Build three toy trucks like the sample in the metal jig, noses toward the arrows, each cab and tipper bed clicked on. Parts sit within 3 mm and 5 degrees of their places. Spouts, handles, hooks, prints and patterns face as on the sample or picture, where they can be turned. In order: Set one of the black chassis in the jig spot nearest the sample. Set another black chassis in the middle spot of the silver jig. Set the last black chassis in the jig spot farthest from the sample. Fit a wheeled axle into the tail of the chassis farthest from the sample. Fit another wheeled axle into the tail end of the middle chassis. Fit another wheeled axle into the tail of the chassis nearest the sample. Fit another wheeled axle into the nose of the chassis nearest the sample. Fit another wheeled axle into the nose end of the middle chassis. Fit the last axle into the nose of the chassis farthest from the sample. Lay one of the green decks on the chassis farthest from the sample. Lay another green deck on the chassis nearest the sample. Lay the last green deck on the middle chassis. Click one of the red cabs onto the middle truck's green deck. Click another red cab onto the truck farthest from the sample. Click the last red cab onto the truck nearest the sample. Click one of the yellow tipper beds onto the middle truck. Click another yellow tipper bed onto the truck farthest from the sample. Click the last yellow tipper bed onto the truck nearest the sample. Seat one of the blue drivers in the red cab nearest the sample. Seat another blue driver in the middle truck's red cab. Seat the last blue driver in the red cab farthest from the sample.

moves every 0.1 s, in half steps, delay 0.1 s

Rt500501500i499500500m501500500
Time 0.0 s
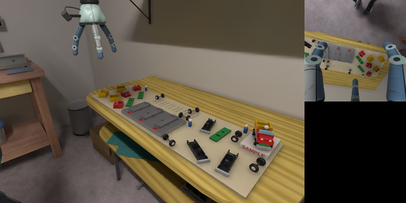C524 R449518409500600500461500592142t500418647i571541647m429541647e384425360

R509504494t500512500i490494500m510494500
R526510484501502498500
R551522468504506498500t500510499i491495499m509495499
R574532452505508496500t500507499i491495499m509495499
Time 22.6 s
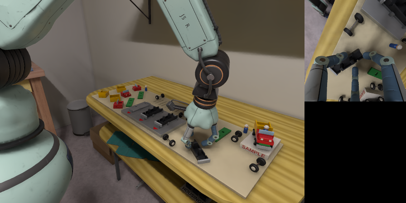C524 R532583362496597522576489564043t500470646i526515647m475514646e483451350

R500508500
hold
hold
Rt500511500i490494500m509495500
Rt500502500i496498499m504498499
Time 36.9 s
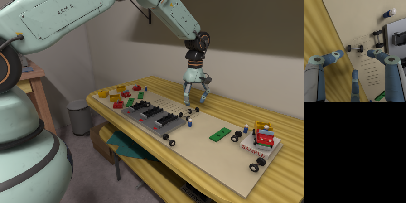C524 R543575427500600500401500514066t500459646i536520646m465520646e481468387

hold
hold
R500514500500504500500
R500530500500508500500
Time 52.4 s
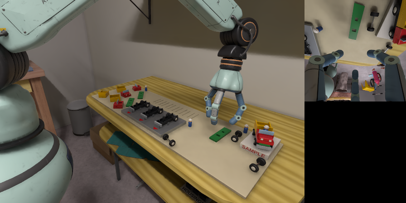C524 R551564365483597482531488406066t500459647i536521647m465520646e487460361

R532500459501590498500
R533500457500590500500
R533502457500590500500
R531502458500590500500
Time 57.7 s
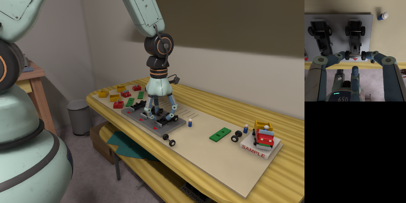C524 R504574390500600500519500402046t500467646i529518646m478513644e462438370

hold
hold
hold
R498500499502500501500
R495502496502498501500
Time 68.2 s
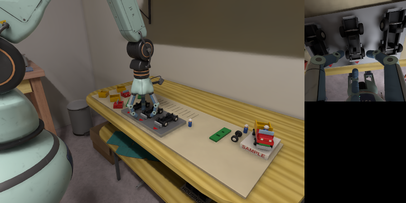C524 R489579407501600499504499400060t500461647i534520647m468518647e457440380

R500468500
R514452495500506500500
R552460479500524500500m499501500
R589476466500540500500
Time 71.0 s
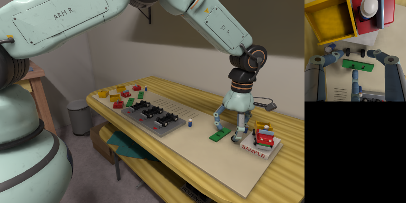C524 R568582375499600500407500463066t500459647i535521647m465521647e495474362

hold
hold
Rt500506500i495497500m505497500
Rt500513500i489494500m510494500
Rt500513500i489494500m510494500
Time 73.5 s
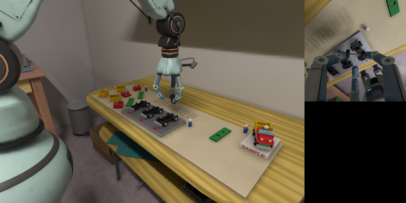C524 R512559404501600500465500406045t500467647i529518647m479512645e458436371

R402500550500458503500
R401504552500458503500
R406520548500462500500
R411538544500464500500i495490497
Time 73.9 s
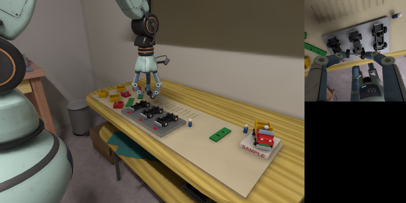C524 R491560415500600500496500400045t500467647i529518647m479512645e448433375

R434552533500472503500
R460556521500482503500
R481544509502492501500
R495526504
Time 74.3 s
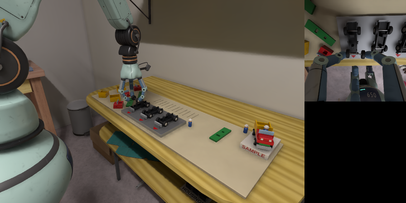C524 R476570422500600499518499402046t500467647i530518647m479512645e447436383

hold
R500504500
hold
hold
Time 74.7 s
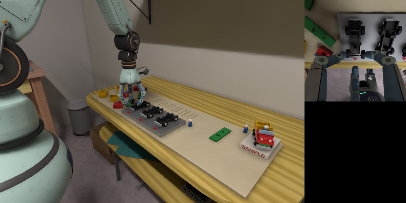C524 R475573423500600500519500402046t500467647i530518647m479512645e448438385

hold
R498502499500494500500
R497504498500488500500
R498508499
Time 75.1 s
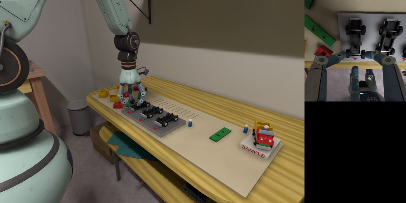C524 R475574423500600500521500402046t500467647i530518647m479512645e448438385

R500510500
R500512500
R498512499
R498512499
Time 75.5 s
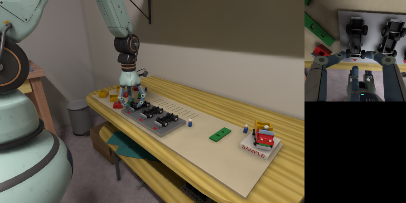C524 R475576423500600500524500403046t500467647i530518647m479512645e449439386

R500510500
R502510501
R500512500
hold
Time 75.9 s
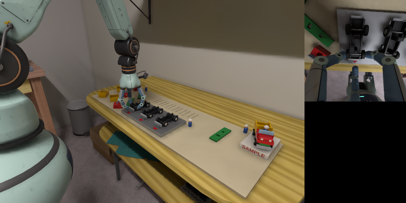C524 R475578423500600500524500403046t500467647i530518647m479512645e450440387

hold
R500500500i492492498
hold
Ri493492498
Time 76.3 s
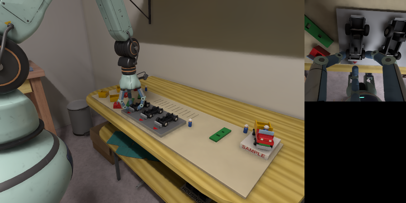C524 R475579423500600500524500403046t500467647i530518647m479512645e450441388

Rt500503499i497496499
R500498500t500499500i501500500
R500496500t500497500i502501500m498501500
R500496500t500496500i504502500m496503500
R500488500t500492500i507504499m488507501
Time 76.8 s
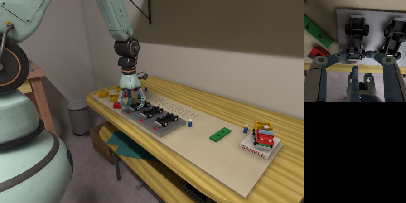C524 R475579423500600500524500403048t500465647i532519647m478513645e450440387

R500476500t500494499i505503499m489507501
R500478500i502501499m491505501
Rt500500499i499499500m495503501
Rt500501500
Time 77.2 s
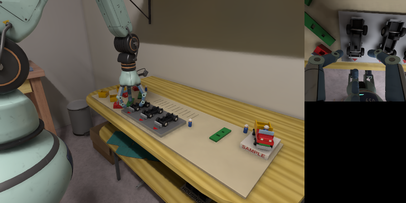C524 R475575423500600500524500403066t500458646i537522646m467519646e448438385

hold
hold
Rt500497501i503502501m496502501
Rt500485504i513507503m487507503
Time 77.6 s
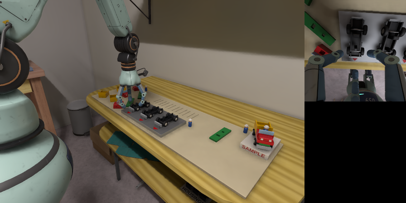C524 R475575423500600500524500403066t500459646i536521647m465521647e448438385

Rt500475503i525514502m475514502
Rt500466499i530517499m470517499
Ri523514497m476514497
Rt500485497
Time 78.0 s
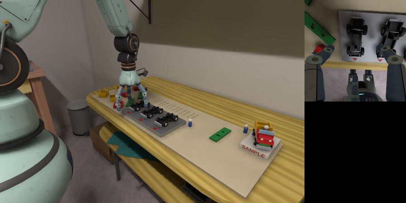C524 R475575423500600500524500403128t500428649i563536649m438536649e448438385

Rt500493498
Rt500496499
Rt500499500
Rt500503500i498499500m502499500
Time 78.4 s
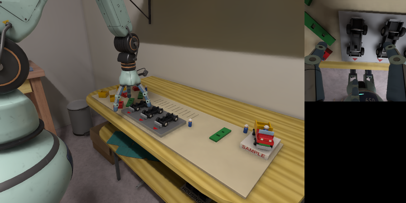C524 R475575423500600500524500403142t500417646i570541647m429541647e448438385

R500494500t500514500i490494500m510494500
R499488502500498500500m510494500
R499486509499492502500t500510500i491495500m509495500
R497488518498486503500t500506500i491495500m509495500
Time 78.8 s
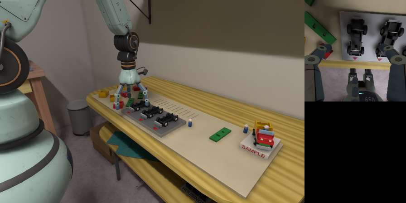C524 R475573423500600500525500403125t500430647i561535647m439535647e448438385

R494492528495478504500t500505500i491495500m509495500
R491496536494470505500t500505500i491495500m509495500
R492500541491466506500t500506500i491495500m509495500
R491502543491466506500t500507500i491494500m509494500
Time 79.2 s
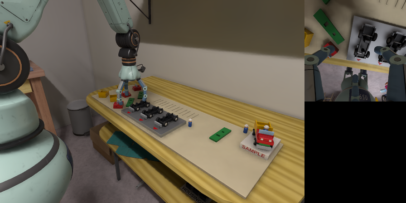C524 R473572429497600496542497410105t500437647i551530647m449530647e447439387

R493500544491466506500t500508500i491494500m509494500
R492500546489464505500t500508500i491494499m510494499
R490502545489464505500t500508500i490494494m510494494
R490502545490464503500t500508500i489494490m511494490
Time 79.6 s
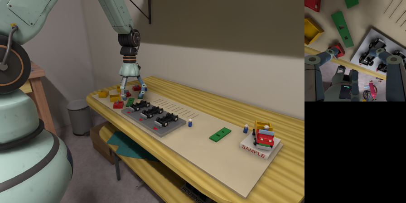C524 R472572439495599487565493424081t500447647i540523647m460523646e447444395

R492506539492468501500t500508500i489494487m511494487
R493514534492472501500t500511493i490495491m510495491
R493520527494480501500t500512490i497498495m503498495
R495522516496488499500t500512487i497498498m503498498
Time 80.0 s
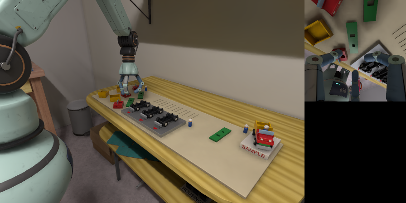C524 R470574447497598479581490442052t500459643i526515634m474515633e446451402

R499520509498492499500t500511492i498499500m502499500
R500516503t500506500i496498498m504498498
R502508501t500494506i499500500m501500500
R500504500t500497501i499500500m501500500
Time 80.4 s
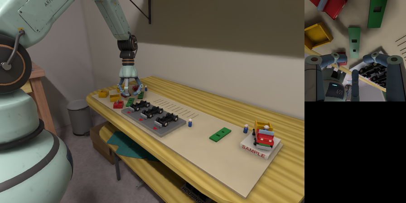C524 R470578448499597478583489446040t500470636i524514632m476514632e446455406

R500504500t500501496i500500501m500500501
Rt500506494
hold
Rt500503499
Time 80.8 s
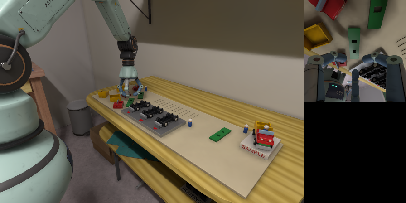C524 R470578448499597478583489446040t500470633i524514633m476514633e446455406

hold
R498510499
R495528496
R495540496499500502500
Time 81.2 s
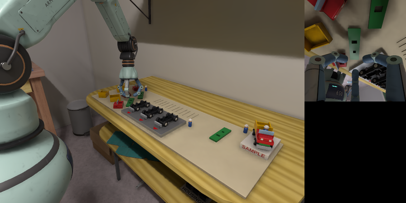C524 R470580448499597478583489446039t500472633i523514633m477514633e447456407

R498542499
R500534500
R500522500
R500512500
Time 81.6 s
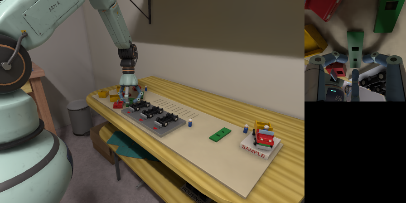C524 R469588448498597477583489446039t500472633i523514633m477514633e448461410

hold
hold
Rt500508500i493496500m507496500
Rt500512500i490494500m510494500
hold
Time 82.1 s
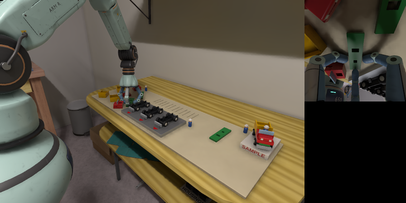C524 R469589448498597478583489446036t500474632i522513633m478513633e448461410

Rt500499499i498498498m500500499
Rt500500496i496495495m500500497
Rt500503495i493493493m502499496
Ri494494495
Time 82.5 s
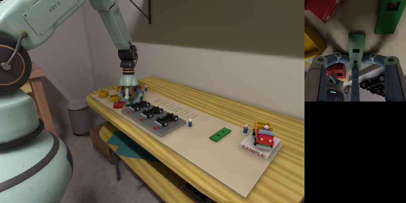C524 R469589448498597478583489446028t500476633i519513633m484509632e448461410

Rt500507498i493493496m505497498
R500496500m503498499
R500484500i494491497
R502468497500504500500i495491496
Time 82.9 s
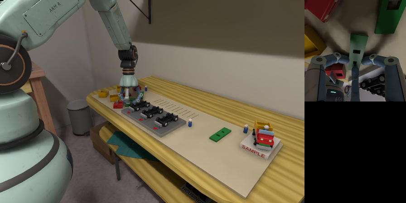C524 R469589448498597477583489446024t500476633i518514632m488507628e448461410

R507450487500512500500t500505497i497492497m499501501
R513442475500524500500t500503498i499493498m496502503
R519448460500538500500
R525460452500548500500i499494498
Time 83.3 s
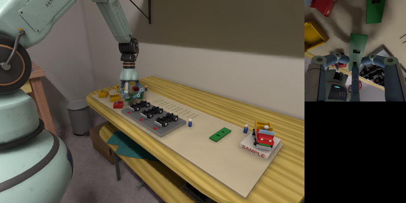C524 R470579445496597478578489438024t500476633i518513633m488507629e448454405

R529472447499552502500m499501500
R529482447499552502500
R528490448500550500500
R526498454498544499500
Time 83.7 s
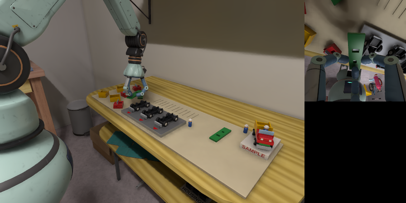C524 R476572434488597481550489414027t500476633i520512633m485509631e452448396

R516508467498530499500
R509514481500518500500
R505514494500508500500
R501510498
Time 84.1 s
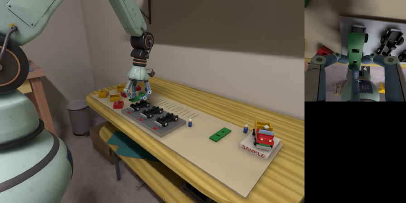C524 R480573427484597484527489404027t500476633i520512633m485509631e455446392

R500504500
hold
hold
hold
R498504499500504500500
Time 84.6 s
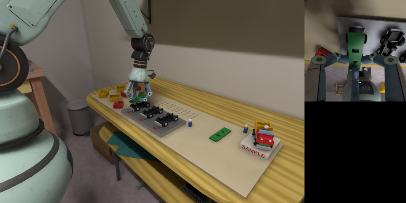C524 R480575427484597484526489404027t500476633i520512633m485509631e455447392

R497506498500508500500
R498508499
R500510500
R500512500
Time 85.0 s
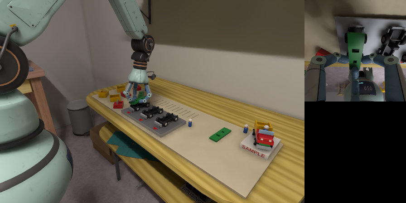C524 R479576426483597485523489403027t500476633i520512633m485509631e456447392

R500512500
R500512500
R500512500
R500510500
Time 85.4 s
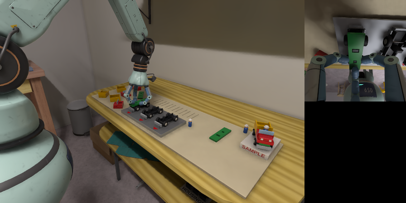C524 R479579426484597485523489403027t500476633i520512633m485509631e457449393

R500508500
hold
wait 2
Rt500502499i499497499
R500498500t500499500i499500500
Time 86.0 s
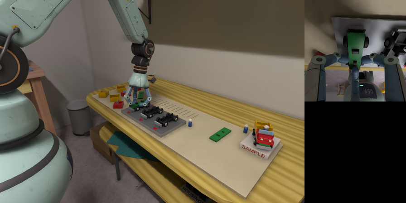C524 R479580426484597485523489403027t500476633i520512633m485509631e457450394

Rt500498500i502501500m498501500
Rt500496500i504502500m496502500
Rt500496500i505502500m496503500
Rt500498500i503501500m494503501
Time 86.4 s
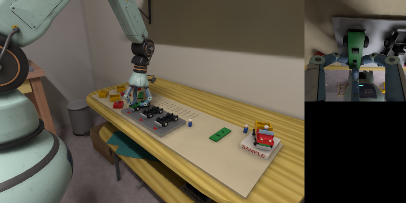C524 R479580426484597485523489403033t500473633i522513633m483510631e457450394

hold
R500496500t500499500i502501500m494503502
R500480503i502501499
R501462508500496500500
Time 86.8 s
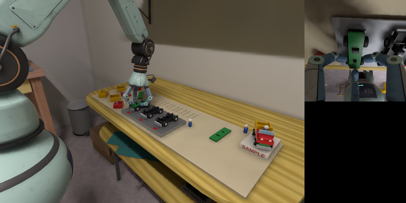C524 R479579426484597485523489403040t500471633i525514633m477513632e457450394

R502458538500480500500m498501500
R503464574500464500500
R502480596500456500500
R503494601500454500500
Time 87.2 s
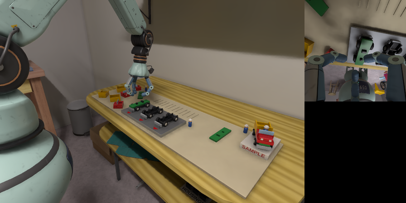C524 R480571437487598482540489409043t500470633i526515632m475515632e454449395

R504500604500452500500
R505502602500450500500
R504504604500450500500
R502510596500454500500
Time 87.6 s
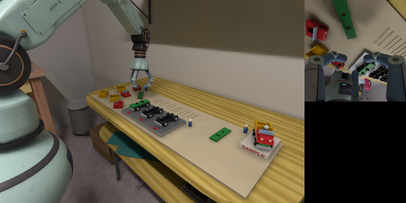C524 R482571460494597478571489430043t500470633i526515632m474515632e452460407

R503526574501466498500
R504538550503478500500
R502532524503488500500
R500518507
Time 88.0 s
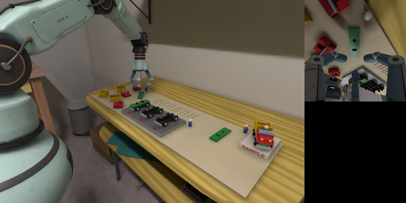C524 R482576474499597477585489448044t500470633i526515632m474515632e451475417

R500508500
hold
R500500500
hold
hold
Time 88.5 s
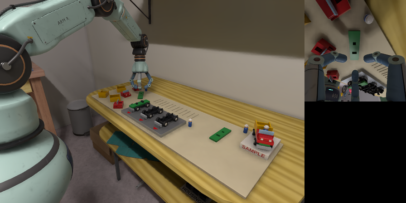C524 R482578474499597478585489448044t500470633i526515632m474515632e451477418

hold
R498516499
R497534498
R497544500
R497540500
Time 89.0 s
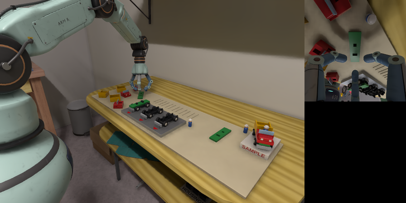C524 R482582474499597478585489448044t500470633i526515632m474515632e451478419

R498530499
R500520500
hold
hold
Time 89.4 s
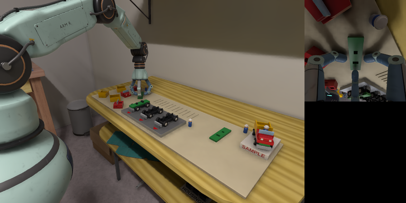C524 R482588474499597478585489448044t500470633i526515632m474515632e451482420

hold
Rt500507500i495497500m505497500
Rt500513500i490494500m510494500
Rt500512500i490494500m510494500
Rt500504500i495497500m505498500
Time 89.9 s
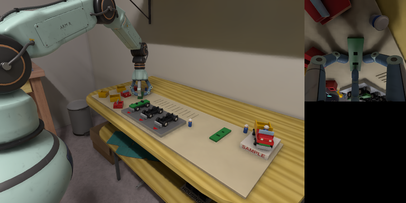C524 R482589474499598478585489448033t500476633i522513633m478512633e451482420

Rt500499497i498497496m500501498
Rt500501496i495494494m501500497
Rt500503496i494494494m503498496
R500500500
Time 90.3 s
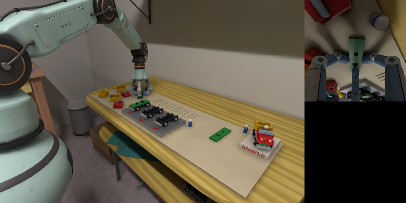C524 R482589474499598478585489448029t500476633i520513632m483510631e451482420

R500498500t500507497i493494497m504497499
R501486498500498500500i494493497
R503470492500494500500
R508454479500482500500i495491496
